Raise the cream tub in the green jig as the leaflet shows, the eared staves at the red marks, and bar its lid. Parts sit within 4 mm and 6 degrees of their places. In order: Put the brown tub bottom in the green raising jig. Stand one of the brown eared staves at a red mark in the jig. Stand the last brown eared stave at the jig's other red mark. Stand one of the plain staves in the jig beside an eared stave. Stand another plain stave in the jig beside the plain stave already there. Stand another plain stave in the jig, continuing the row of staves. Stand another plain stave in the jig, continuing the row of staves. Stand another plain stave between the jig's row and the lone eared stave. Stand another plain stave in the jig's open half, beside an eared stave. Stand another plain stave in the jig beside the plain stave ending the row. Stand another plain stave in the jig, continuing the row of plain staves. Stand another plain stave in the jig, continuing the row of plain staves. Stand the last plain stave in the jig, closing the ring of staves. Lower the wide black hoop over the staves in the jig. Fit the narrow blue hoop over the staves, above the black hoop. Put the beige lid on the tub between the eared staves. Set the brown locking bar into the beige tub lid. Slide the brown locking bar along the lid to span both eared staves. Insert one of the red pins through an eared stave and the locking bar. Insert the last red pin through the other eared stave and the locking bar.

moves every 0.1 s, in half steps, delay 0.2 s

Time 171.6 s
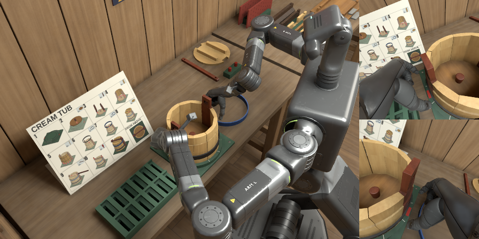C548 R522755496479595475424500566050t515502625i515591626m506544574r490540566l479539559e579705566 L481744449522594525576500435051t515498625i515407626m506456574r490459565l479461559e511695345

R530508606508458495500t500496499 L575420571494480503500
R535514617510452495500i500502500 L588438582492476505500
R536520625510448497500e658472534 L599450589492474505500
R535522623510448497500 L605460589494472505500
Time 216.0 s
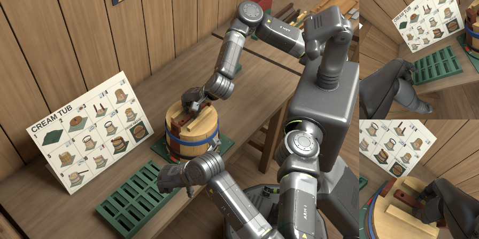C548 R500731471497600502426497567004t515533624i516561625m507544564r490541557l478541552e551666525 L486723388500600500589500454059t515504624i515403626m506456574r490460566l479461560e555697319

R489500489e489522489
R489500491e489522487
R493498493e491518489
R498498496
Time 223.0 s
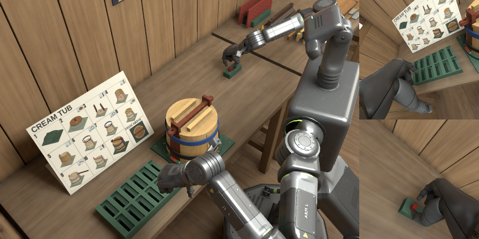C548 R549767581497600503425496567015t515525624i515568625m506543574r490540566l479539559e643696578 L486723388500600500589500454059t515504624i515403626m506456574r490460566l479461560e555697319

Rt500504500i500496500
Rt500503500i500496500
Rt500503500i500496500
Rt500503500i500495500
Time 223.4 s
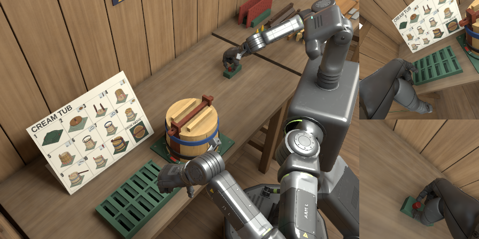C548 R549770581497600503425496567009t515529624i515564625m506543574r490540566l479539559e642696578 L486723388500600500589500454059t515504624i515403626m506456574r490460566l479461560e555697319

Rt500503500i501495500
Rt499500500i500499500
Rt500504499i500495498m500500499r500501499
Rt501509497i501491496m500500497r500500497l500500497
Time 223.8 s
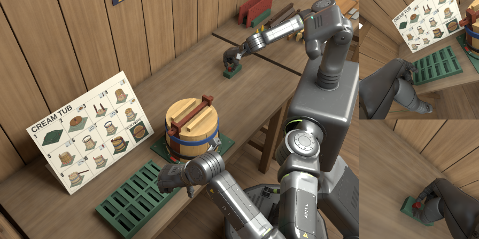C548 R549770581497600503425496566005t515532624i516560626m506543574r490540566l479539559e642696578 L486723388500600500589500454059t515504624i515403626m506456574r490460566l479461560e555697319

Rt502511496i502490496l501500497
R498496500m500500497r500500497
R498476500t501511497m500500497r500500497l501501498
R498452500m500500497r500500497l500500498
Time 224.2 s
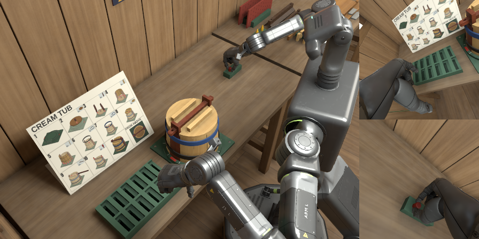C548 R549770581497600503425496567003t515533624i516559625m506543572r490540563l479539557e643696578 L486723388500600500589500454059t515504624i515403626m506456574r490460566l479461560e555697319

R495432492m500500497r500500497l500500498
R488426479i501490497m500500497r500500497l500500498
R471422448500496498500e468478507
R454420418500494498500m500500497r500501498l500501498
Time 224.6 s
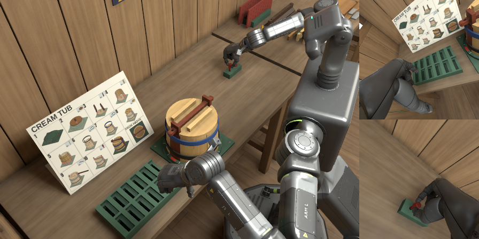C548 R549762581497600503426496567003t515533624i516559625m507544568r490540560l479540554e644695578 L486723388500600500589500454059t515504624i515403626m506456574r490460566l479461560e555697319

R442424395500494498500
R437430385498494500500
R437436383498494500500m500501498r499501499l500501499e384462503
R439440383500494500500e379456495
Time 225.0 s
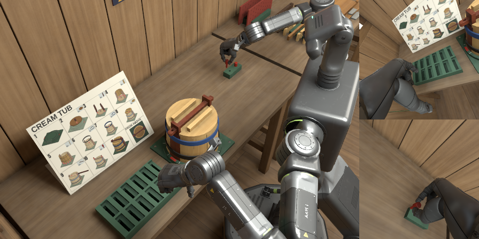C548 R542747567497600503424496565003t515533624i516559625m507544565r491541557l479541552e635691579 L487723388500600500589500454059t515504624i515403626m506456574r490460566l479461560e555697319

R439442383500492498500e372454484
R437444381500492498500t502510497r500502499e369450470
R437446381500492500500
R437450379500494500500
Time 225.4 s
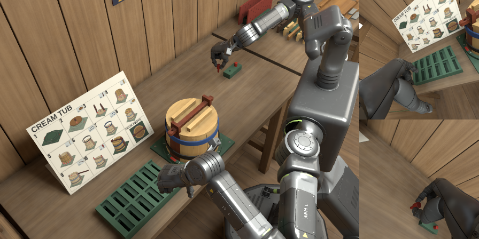C548 R530736544497600503421496561004t515533624i516559625m507545563r490541556l478542551e612683579 L486723388500600500589500454059t515504624i515403626m506456574r490460566l479461560e555697319

R437450379498494500500
R437452377498492500500e385458426
R437456379498492500500e394458415
R437458377500492502500e399464407
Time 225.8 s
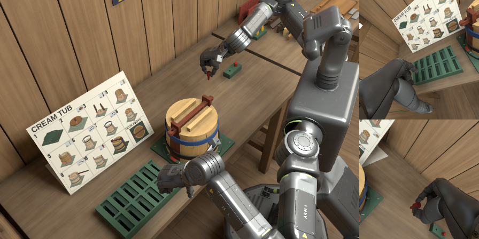C548 R518726521498600503418497558004t516533624i516559625m507545563r490543556l478542551e587675569 L486723388500600500589500454059t515504624i515403626m506456574r490460566l479461560e555697319

R437462377500494500500e407472400
R437462379498494500500e418472395
R437462379498492500500
R437466377498492502500
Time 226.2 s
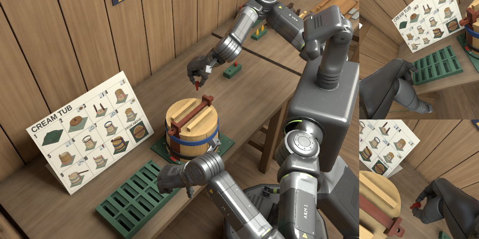C548 R505718497498600503416497554004t516533624i516559625m507545563r490543556l478542551e567668552 L486723388500600500589500454059t515504624i515403626m506456574r490460566l479461560e555697319

R436472375500492502500
R439482377500492502500
R446500388500492502500e459504383
R457522406498494502500
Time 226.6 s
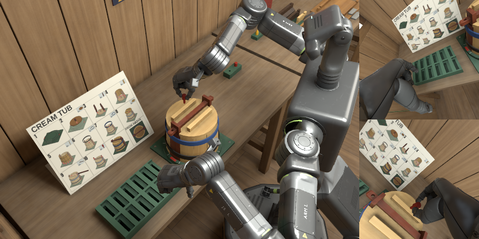C548 R492712473498600502413497550004t516533624i516559625m507545563r490543556l478542551e554664530 L486723388500600500589500454059t515504624i515403626m506456574r490460566l479461560e555697319

R474540434498494502500
R487546465
R495532488
hold
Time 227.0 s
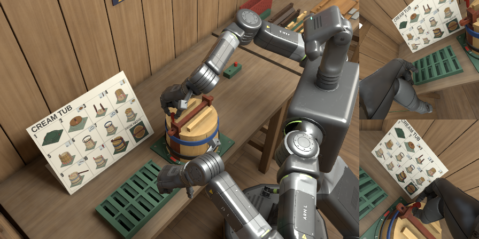C548 R484715454498600502411497546004t516533624i516559625m507545563r490543556l478542551e547667511 L486723388500600500589500454059t515504624i515403626m506456574r490460566l479461560e555697319

hold
hold
hold
hold
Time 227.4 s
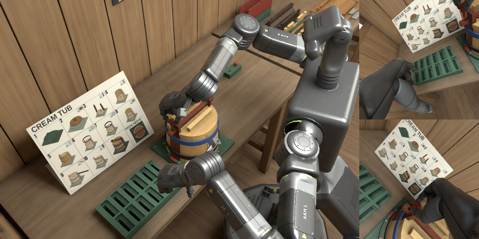C548 R483719452497600501411497545004t516533624i516559625m507545563r490543556l478542551e546669510 L486723388500600500589500454059t515504624i515403626m506456574r490460566l479461560e555697319

R502500504
R504498504
hold
hold
hold
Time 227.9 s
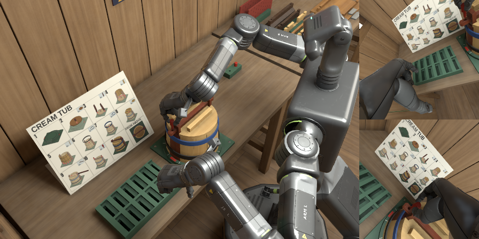C548 R483719452497600501411497545004t516533624i516559625m507545563r490543556l478542551e546669510 L486723388500600500589500454059t515504624i515403626m506456574r490460566l479461560e555697319

R498506504
R496516504500502498500
R496522504
R498520502
R500512502
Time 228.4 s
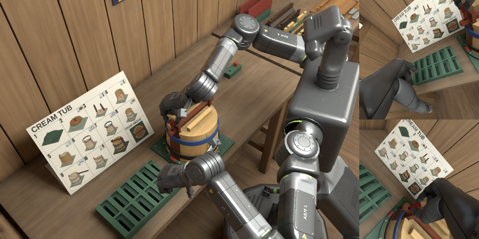C548 R483720452498600501411497545004t516533624i516559625m507545563r490543556l478542551e546670510 L486723388500600500589500454059t515504624i515403626m506456574r490460566l479461560e555697319

hold
hold
hold
R502508502500500498500
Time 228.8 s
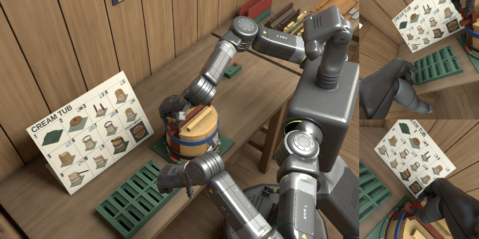C548 R483723452498600501411498546004t516533624i516559625m507545563r490543556l478542551e546672510 L486723388500600500589500454059t515504624i515403626m506456574r490460566l479461560e555697319

R502516502
R500524502498498498500e492528501
R500522502498498498500t500508498i501493498e492534501
R502514502498500498500t500503499i500497499
Rt500499500i500501500
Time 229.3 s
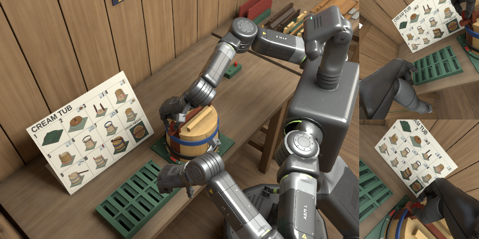C548 R483726452499600501411499545004t516533624i516559625m507545563r490543556l478542551e545674510 L486723388500600500589500454059t515504624i515403626m506456574r490460566l479461560e555697319

R502502502t500499500i500501500
Rt501498500i500502500
Rt500498500i499502500
Rt500495500i499506500m500500502r500499501l500499501
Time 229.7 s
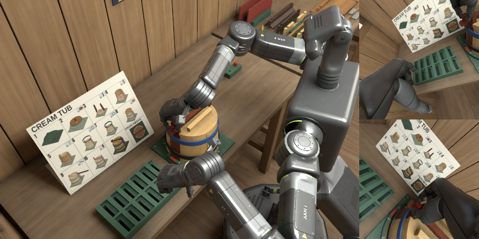C548 R483728452500600500411500545006t515532624i516561625m507545563r490543556l478542551e545677511 L486723388500600500589500454059t515504624i515403626m506456574r490460566l479461560e555697319

Rr500499502
Ri500504500m500499507r500498506l501498505
Rm500499504r500499504l501499504
R500494502m500498505l501498503
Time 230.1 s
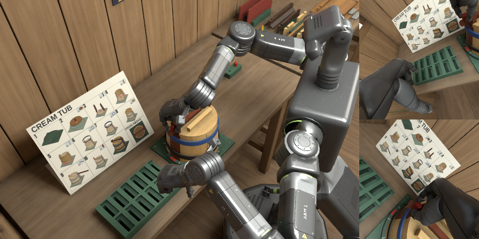C548 R483728452500600500411500545013t515527624i515566625m507545564r490542557l478541552e544677511 L486723388500600500589500454059t515504624i515403626m506456574r490460566l479461560e555697319

R500470504m500499504r500498503l501499503
R505446510t500499500i500501500r500498503
R518444539500502500500r500499503l500500502
R531464572500504500500m499501502l500500501
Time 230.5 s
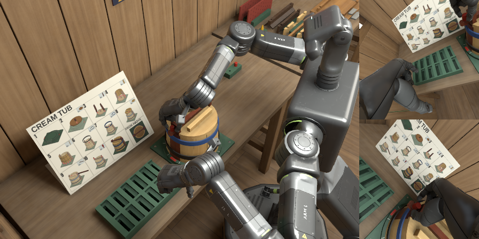C548 R483727452500600500411500545014t515526624i515568625m507542571r490540562l479538556e545676511 L486723388500600500589500454059t515504624i515403626m506456574r490460566l479461560e555697319

R542486605500506500500r500501501l500500501e529488596
R549504622500506500500r500501501e541498615
R556514631500506500500r500501501l500501501e549502616
R558520629500506500500e557510613
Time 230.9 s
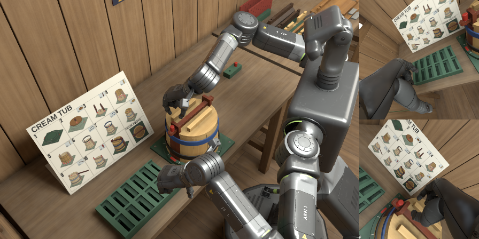C548 R487719463499600500412499547015t515526624i515569625m506543573r490539565l479538559e548672522 L486723388500600500589500454059t515504624i515403626m506456574r490460566l479461560e555697319

R558518627500506500500m500500501e566508608
R558524627502506500500
R560526625502506500500
R561528623500508498500
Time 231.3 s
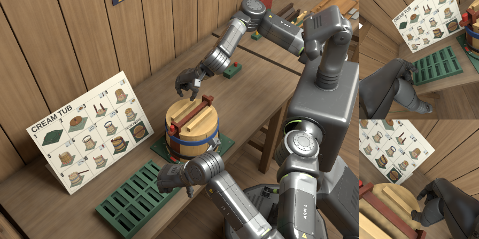C548 R498722488498600500414499551015t515526624i515569625m506543574r490540566l479539560e560674545 L486723388500600500589500454059t515504624i515403626m506456574r490460566l479461560e555697319

R561528623500508498500e598522587
R563530623500506500500e605524577
R563530623502506500500e615522572
R565532623502506500500e620526561
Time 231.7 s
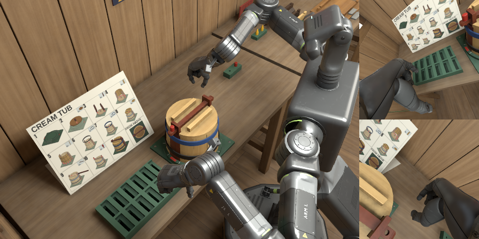C548 R509728512499600500416499555015t515526624i515569625m506543574r490540566l479539560e577678564 L486723388500600500589500454059t515504624i515403626m506456574r490460566l479461560e555697319

R567534620502508500500
R569536618500508500500
R571540618500506500500
R569540616500506500500
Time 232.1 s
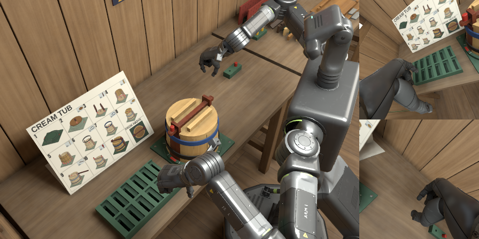C548 R522734535498600501419498558015t515526624i515569625m506543574r490540566l479539560e600683576 L486723388500600500589500454059t515504624i515403626m506456574r490460566l479461560e555697319

R571544616500506500500
R571544614500506500500
R571548614502506500500
R570550610502508500500
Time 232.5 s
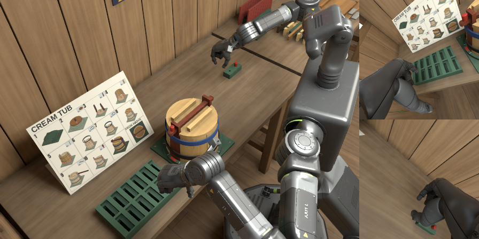C548 R535742557498600501421498562015t515526624i515569625m506543574r490540566l479539560e625690580 L486723388500600500589500454059t515504624i515403626m506456574r490460566l479461560e555697319

R570556606
R568560602500506502500
R556562585500506502500
R540560561
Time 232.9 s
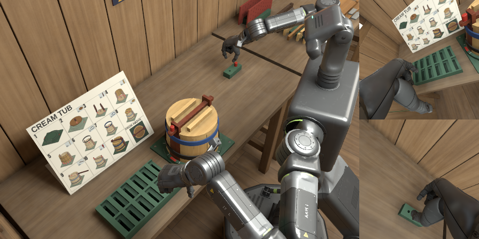C548 R549751578498600502424498565015t515526624i515569625m506543574r490540566l479539560e646694577 L487723388500600500589500454059t515504624i515403626m506456574r490460566l479461560e555697319

R521540530502502500500
hold
hold
hold
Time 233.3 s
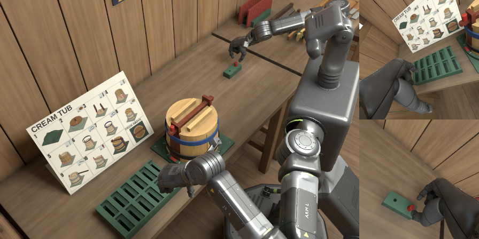C548 R558762591498600502426497567015t515526624i515569625m506543574r490540566l479539560e654696575 L487723389500600500589500454059t515504624i515403626m506456574r490460566l479461560e555697319

hold
hold
R494500499
hold
hold
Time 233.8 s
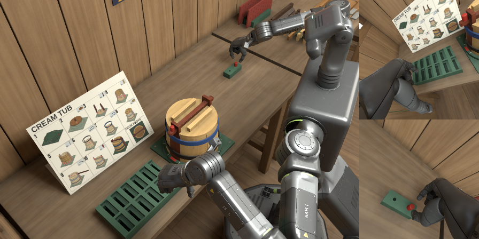C548 R558763591498600503426496567015t515526624i515569625m506543574r490540566l479539560e654696574 L487723388500600500589500454059t515504624i515403626m506456574r490460566l479461560e555697319

hold
R498514500
R498530500498500500500
R498538500
